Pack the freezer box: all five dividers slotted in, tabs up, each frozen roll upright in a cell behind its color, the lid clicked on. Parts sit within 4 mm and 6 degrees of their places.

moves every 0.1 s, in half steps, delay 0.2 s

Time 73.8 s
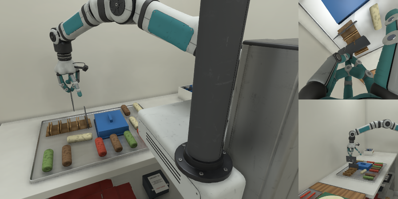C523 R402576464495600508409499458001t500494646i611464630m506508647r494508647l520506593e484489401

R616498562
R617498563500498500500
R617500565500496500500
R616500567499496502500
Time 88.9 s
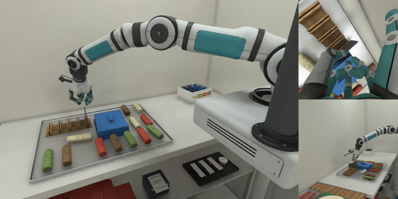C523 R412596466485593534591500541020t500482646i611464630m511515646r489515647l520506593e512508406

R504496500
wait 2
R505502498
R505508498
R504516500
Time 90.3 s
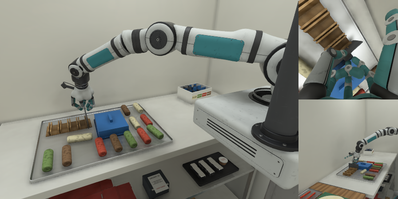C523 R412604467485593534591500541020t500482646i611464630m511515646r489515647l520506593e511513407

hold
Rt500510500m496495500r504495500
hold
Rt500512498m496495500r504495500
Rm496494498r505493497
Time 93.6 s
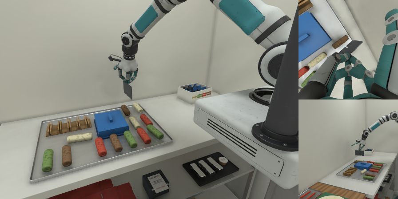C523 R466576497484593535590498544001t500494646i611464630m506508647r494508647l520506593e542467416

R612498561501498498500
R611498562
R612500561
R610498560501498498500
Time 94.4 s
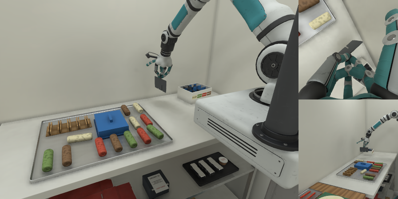C523 R518577526485593534588497547001t500494646i611464630m506508647r494508647l520506593e563462427

R612500561
R612498561
R610498560503498499500
R610500560
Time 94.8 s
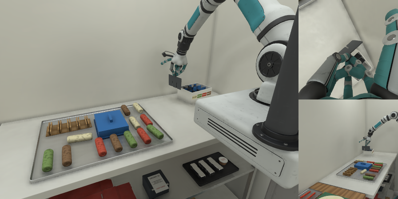C523 R543577540485593534587496548001t500494646i611464630m506508647r494508647l520506593e574465433

R610500560501498498500
R610500560
R606500559
R596502552503498499500
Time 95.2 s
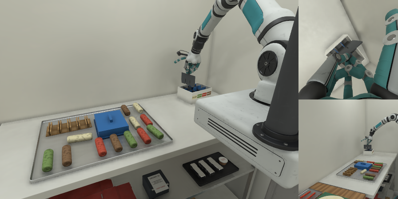C523 R564577552485593534587495550001t500494646i611464630m506508647r494508647l520506593e584471441

R580504542
R555504529
R532504516
R513500505
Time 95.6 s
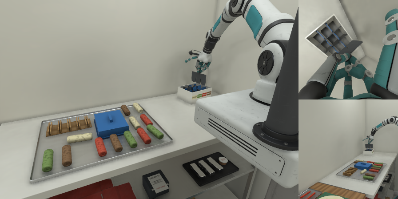C523 R585578564485593535586495551001t500494646i611464630m506508647r494508647l520506593e593480448

hold
hold
hold
hold
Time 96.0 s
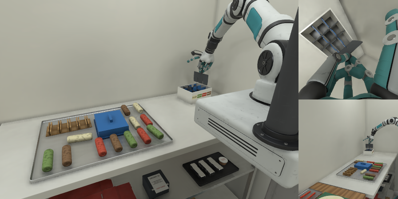C523 R590579566485592535586494551001t500494646i611464630m506508647r494508647l520506593e595483449

hold
R500498496
R498498495
hold
R499498497
hold
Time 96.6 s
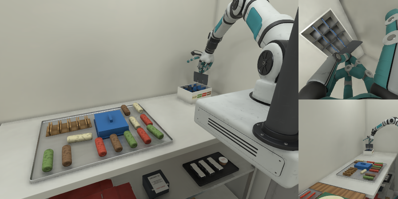C523 R589579566485592535586494551001t500494646i611464630m506508647r494508647l520506593e595482449

hold
R503500499499498502500
R504504500500498504500
R506512500500498506500
R504520500500498506500
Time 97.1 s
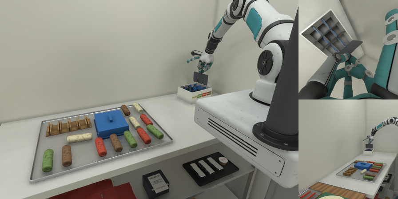C523 R589580566484592535586495551001t500494646i611464630m506508647r494508647l520506593e595483449

R502526501
R501528498
R501528496
R501524498
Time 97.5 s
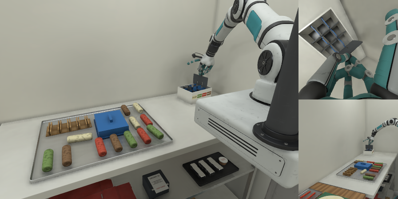C523 R590585566481592535585498552001t500494646i611464630m506508647r494508647l520506593e596486451

R501516498
R499512497
hold
hold
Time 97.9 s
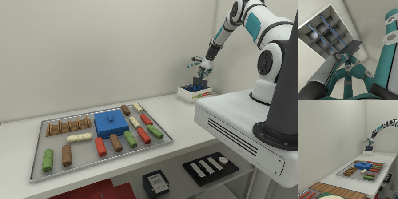C523 R590590566481592535585498552001t500494646i611464630m506508647r494508647l520506593e596489452

hold
hold
R501506496
R501516496
R501528498
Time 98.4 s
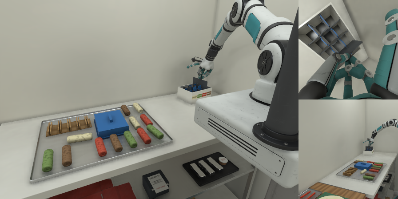C523 R590591566481592535585498552001t500494646i611464630m506508647r494508647l520506593e596489452

R501538498
R499544497
R501540498
R501532498
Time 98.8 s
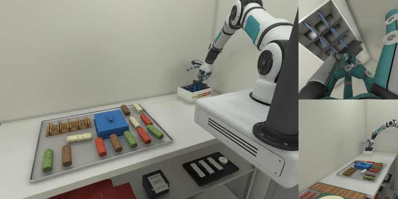C523 R590597566481592534585498552001t500494646i611464630m506508647r494508647l520506593e597493454

R501524498
R500514496
R499506497
hold
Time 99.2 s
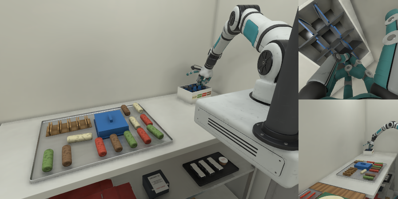C523 R590604566481592535585498552001t500494646i611464630m506508647r494508647l520506593e597497456

hold
hold
R500504500
R499504502
R499504502
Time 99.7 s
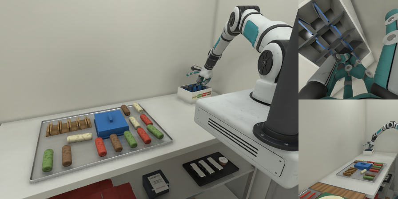C523 R590605566481592535585498552001t500494646i611464630m506508647r494508647l520506593e597498456

R499504504
R499504504
Rt500503497m494493495r507493495
Rt500504495m492490492r508491493
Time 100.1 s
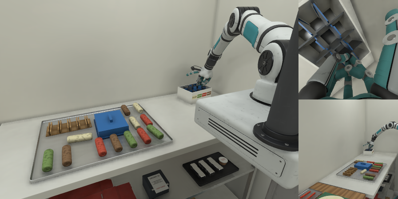C523 R590605567481592535585498552001t500494646i611464630m506508647r494508647l520506593e597499456

Rt500505494m492489492r509491492
Rt500508494m491490492r510491492
Rt500500496m503505500r498506500
Rt500493498
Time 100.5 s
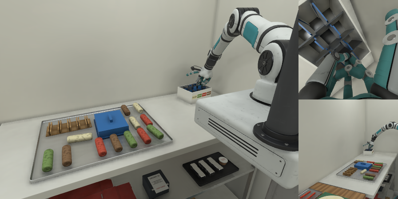C523 R590606568481592535585498552001t500492645i611464630m506506646r494506646l520506593e597499456

Rt500493497m502506500r497506500
Rt500491501m503506500r496505500
Rt500496504m503505501r497503501
hold
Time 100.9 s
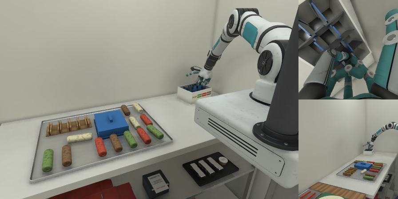C523 R590606568481592535585498552011t500487642i611464630m508510646r492511645l520506593e597500456

Rt500500503
Rr500501500
hold
hold
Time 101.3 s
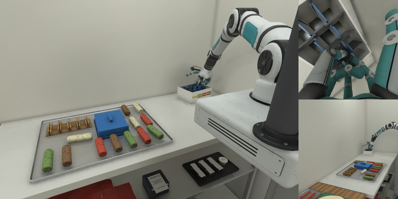C523 R590606568481592535585498552020t500482646i611464630m511515646r489514646l520506593e597500456

R501488498
R501478498
R501468498
R500464496
R499464497
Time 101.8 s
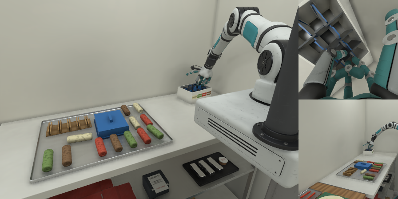C523 R590604568481592535585498552020t500482647i611464630m511515646r489515646l520506593e597498456

R499474497
R501486498
hold
hold
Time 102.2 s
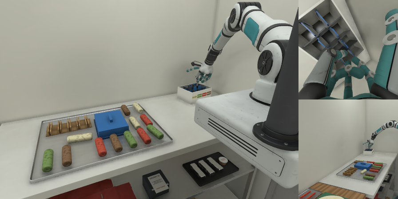C523 R590597568481592535585498552020t500482647i611464630m511515646r489515646l520506593e597494455

hold
Rt500489500m504505500r496505500
Rm505507501
Rt500490500m509512505r496505500
Rt500495500m509512504r495507500
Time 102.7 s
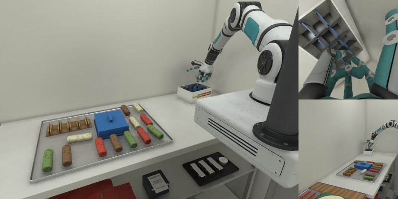C523 R590597568481592535585498552023t500480647i611464630m512516646r489515646l520506593e597494454

Rm509512503
Rm509512503r497504501
Rm509513502
Rm509513501
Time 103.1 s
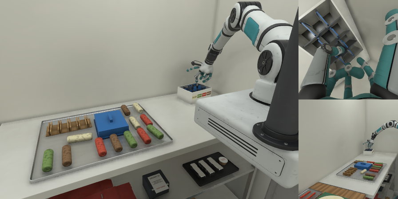C523 R590597568481592535585498552047t500470647i611464630m521529651r483523646l520506593e597494454

Rm509513500
Rm509513500
Rm509513499
Rm509513498
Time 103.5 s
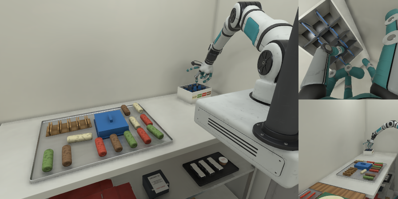C523 R590597568481592535585498552062t500469647i611464630m532545653r482525647l520506593e597494454

R499496497m509513497
R499488497m509512496
R498480495m509512495
R488474485m509512495
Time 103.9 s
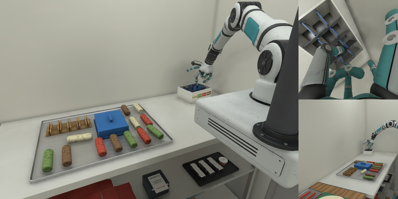C523 R590597568481592535585498552074t500469647i611464630m543560651r482525647l520506593e597494454

R474472471498500499500m509512494
R450476450498498499500m509512493
R429488427498496499500m508511493
R417496414496498499500m507510493
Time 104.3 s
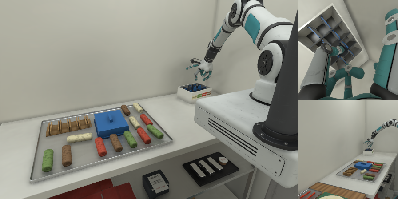C523 R587592565481592534585498552087t500469647i611464630m554575646r482525647l520506593e595488452

R410500409496498499500m506508493
R408502408496496499500m505506494
R409504407496496499500m505506494
R411504407496498499500m504506494
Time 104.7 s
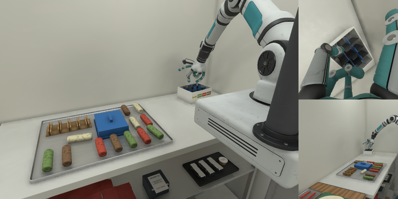C523 R569591547481593532584498554097t500469647i611464630m563587637r482525647l520506593e587474444

R411502407496498499500
R411502407496496499500
R410502409
R410502409496498499500
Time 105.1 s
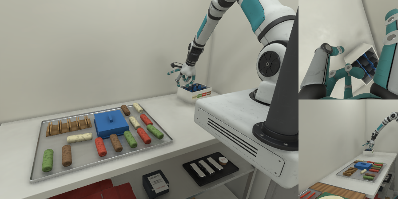C523 R549592527482594530583498556102t500469647i611464630m568594631r482525647l520506593e577465434

R411502407496496499500
R411504407496496500500
R410504409496498500500
R412502410496498499500
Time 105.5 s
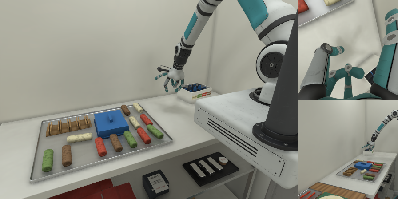C523 R531593509483594528582498557103t500469647i611464630m569595629r482525647l520506593e568459426

R413502408496496499500
R413504408
R413504408496498499500
R411502407496496499500
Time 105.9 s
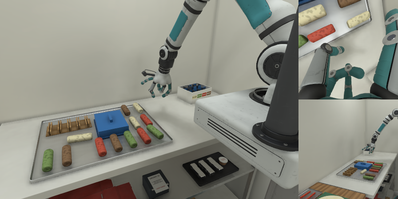C523 R508594487483595525580499559103t500469647i611464630m569595629r482525647l520506593e558457417

R410502409496496500500
R413502408496498500500
R413502408496498499500
R412502410496496499500
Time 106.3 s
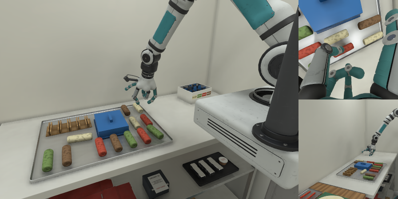C523 R487595466484596523579499561103t500469647i611464630m569595629r482525647l520506593e548458409

R412502410
R413504408497498501500
R413502408496496500500
R413502408496496499500
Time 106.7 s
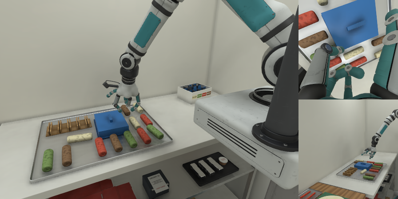C523 R467596446485597520578499563103t500469647i611464630m569595629r482525647l520506593e538461400

R412502410496498499500
R412502410496498499500
R413502408498496499500
R413502408497496501500
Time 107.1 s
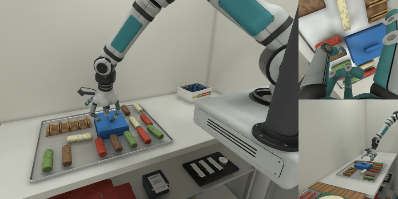C523 R449597428486597518577499564103t500469647i611464630m569595629r482525647l520506593e528468392

R413502408496496500500
R412502410
R415506413498498499500
R425518421498498499500
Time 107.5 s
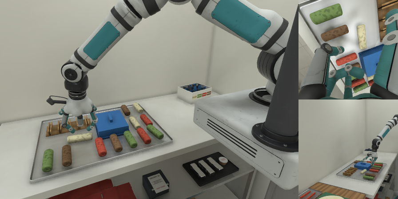C523 R426598406487598515575500566103t500469647i611464630m569595629r482525647l520506593e518478383

R436530431497498501500
R451544448497498501500
R466552464
R480546480
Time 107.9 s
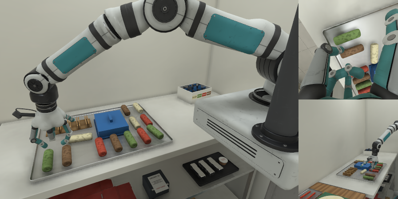C523 R408603388488598514574500567103t500469647i611464630m569595629r482525647l520506593e508496376

R490530488
R496512492
hold
hold
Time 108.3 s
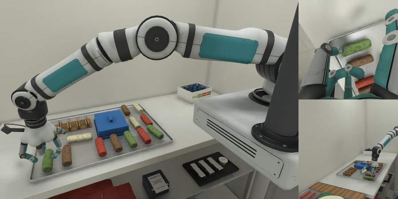C523 R402613383488598513574500567103t500469647i611464630m569595629r482525647l520506593e504510373

hold
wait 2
R506496500
R508496503
hold
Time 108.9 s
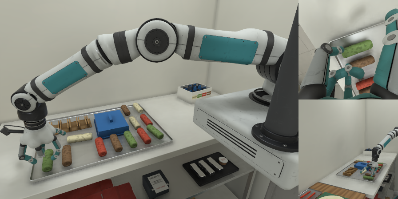C523 R402613382487598513574500567103t500469647i611464630m569595629r482525647l520506593e504511373

hold
hold
R504508500
R504520500
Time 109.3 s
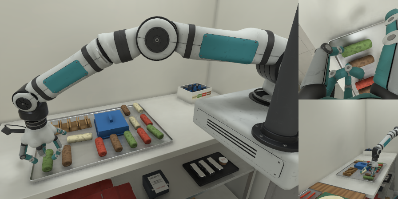C523 R402613383487598513574500567103t500469647i611464630m569595629r482525647l520506593e504510373

R504534500500502500500
R504540500
R503534499
R503520499
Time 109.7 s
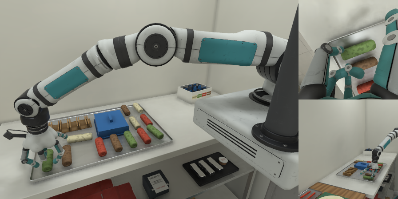C523 R403619383488598513575500567103t500469647i611464630m569595629r482525647l520506593e504514373

R503506499
R504500500
hold
hold
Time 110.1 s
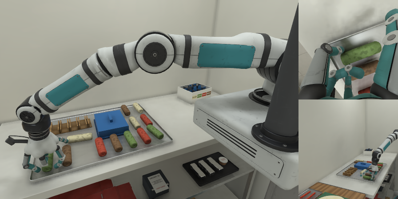C523 R403624383488598513574500567103t500469647i611464630m569595629r482525647l520506593e503518373

Rt500506500r504495500
hold
hold
hold
Rt500503500r502498499
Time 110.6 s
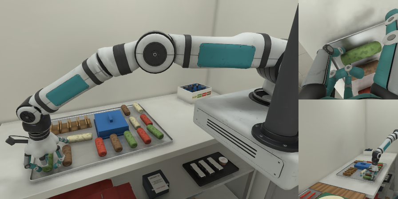C523 R403624383488598513574500567097t500474647i611464630m569595629r485521647l520506593e503518373

Rt500504499r502496498
Rt500505499
Rt500504498r503494497
Rr503493497
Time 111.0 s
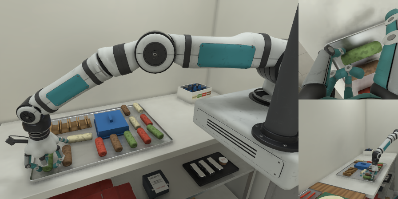C523 R403624383488598513574500567096t500475647i611464630m569595629r485521647l520506593e503518373

Rr503492496
hold
hold
R502484501
R500470504
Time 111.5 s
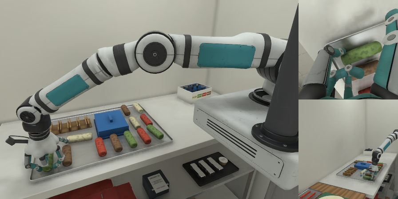C523 R403624383488598513574500567095t500475647i611464630m569595629r486520646l520506593e503518373

R498452512503502499500
R493440519501502496500
R490432526502502494500
R488436532502500494500
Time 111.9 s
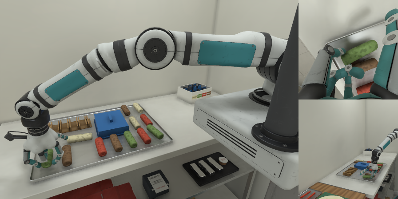C523 R402618384488598514575499566095t500475647i611464630m569595629r485520646l520506593e503515374

R488450532
R491462529501498498500
R493468525503498499500
R497462526503496499500
